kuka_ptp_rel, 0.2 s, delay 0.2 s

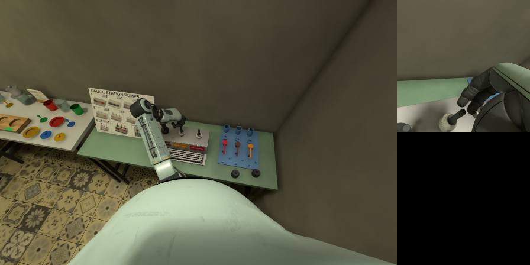R joints -17 24 91 -38 -106 69, 650 55 217, 0 1 -100, 41 -91 0, 61, tips 19 16 149, 31 96 150, 8 96 150, -14 49 79. Torso joints 737. Base. Head -8 56. Camera 101 -10 945, 55 -8 -83, -14 -99 0

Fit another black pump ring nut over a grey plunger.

PTP_REL {A1 4.94, A2 -5.59, A3 8.10, A4 4.98, A5 3.85, A6 -10.78}
GRIP(61.7)
